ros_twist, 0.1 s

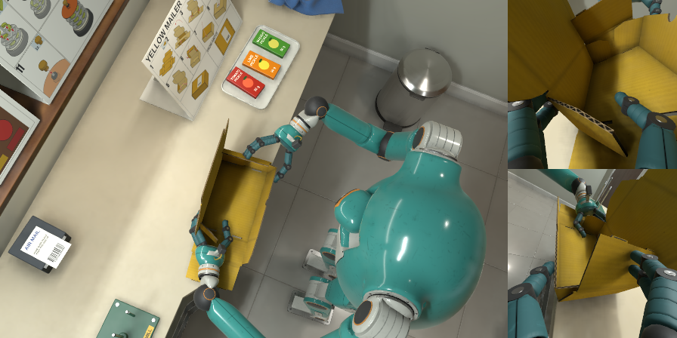R 420 -101 915, 35 86 -37, 83 -10 55, 108, tips 0 -63 145, 12 63 147, -12 62 147. L 494 98 853, 32 -92 -21, -86 -19 -48, 71, tips 0 42 145, 12 -50 146, -12 -42 146. Base. Camera 362 452 2390, 5 -34 -94, -92 -37 9

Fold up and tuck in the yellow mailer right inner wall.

right_twist: {linear: {x: 0.027, y: 0.039, z: -0.005}, angular: {x: -0.58, y: 0.19, z: 0.18}}
right_gripper: {position: 0.106}
right_thumb: {thumb_x: 0.000, thumb_y: 0.000, thumb_z: 0.000}
right_index: {index_x: 0.000, index_y: 0.000, index_z: 0.000}
right_middle: {middle_x: 0.000, middle_y: 0.000, middle_z: 0.000}
left_twist: {linear: {x: 0.000, y: 0.000, z: 0.000}, angular: {x: 0.00, y: 0.00, z: 0.00}}
left_gripper: {position: 0.070}
left_thumb: {thumb_x: 0.000, thumb_y: 0.000, thumb_z: 0.000}
left_index: {index_x: 0.000, index_y: 0.000, index_z: 0.000}
left_middle: {middle_x: 0.000, middle_y: 0.000, middle_z: 0.000}
cmd_vel: {linear: {x: 0.000, y: 0.000}, angular: {z: 0.00}}
